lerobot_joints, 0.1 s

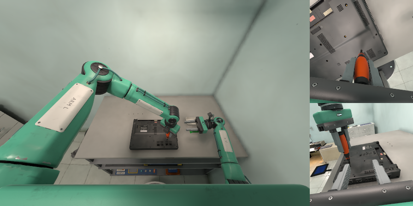R joints 10 18 6 79 -81 99 -89, 526 -229 118, 0 99 -12, 100 0 0, 50. L joints 94 -2 -124 95 91 -56 -124, 463 -90 123, 0 0 -100, -64 -77 0, 26. Torso joints 764. Base. Head 0 46. Camera 136 -2 756, 69 0 -72, 0 -100 0
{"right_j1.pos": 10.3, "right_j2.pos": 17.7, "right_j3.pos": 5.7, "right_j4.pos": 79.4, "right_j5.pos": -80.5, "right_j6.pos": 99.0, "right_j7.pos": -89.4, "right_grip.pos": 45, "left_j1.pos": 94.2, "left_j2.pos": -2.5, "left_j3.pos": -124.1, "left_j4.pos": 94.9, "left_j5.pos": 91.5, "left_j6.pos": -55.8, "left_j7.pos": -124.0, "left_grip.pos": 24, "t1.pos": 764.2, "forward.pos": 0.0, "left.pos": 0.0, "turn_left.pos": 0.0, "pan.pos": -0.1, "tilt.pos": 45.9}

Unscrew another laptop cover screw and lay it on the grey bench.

{"right_j1.pos": 10.3, "right_j2.pos": 17.7, "right_j3.pos": 5.8, "right_j4.pos": 79.8, "right_j5.pos": -80.5, "right_j6.pos": 99.0, "right_j7.pos": -89.0, "right_grip.pos": 45, "left_j1.pos": 94.5, "left_j2.pos": -2.4, "left_j3.pos": -123.8, "left_j4.pos": 95.1, "left_j5.pos": 91.6, "left_j6.pos": -56.0, "left_j7.pos": -153.4, "left_grip.pos": 0, "t1.pos": 761.2, "forward.pos": -0.1, "left.pos": -0.1, "turn_left.pos": 0.0, "pan.pos": -0.1, "tilt.pos": 45.9}
